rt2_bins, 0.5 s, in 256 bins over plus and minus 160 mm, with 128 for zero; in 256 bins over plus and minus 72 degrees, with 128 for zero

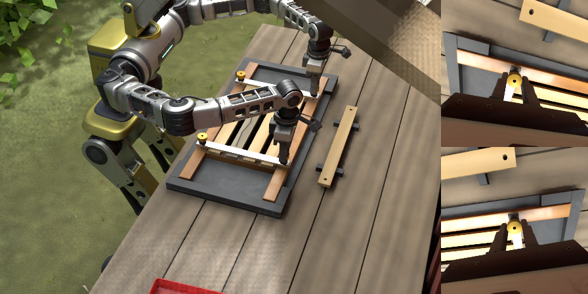R 546 -178 935, 0 0 -100, 9 -100 0, 29. L 547 163 935, 0 -1 -100, 4 -100 1, 29. Base. Camera 864 -1477 2130, -27 70 -66, 93 36 -1

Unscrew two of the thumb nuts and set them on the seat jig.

0 111 102 139 128 128 126 255 112 154 138 128 128 127 255 128 128 128
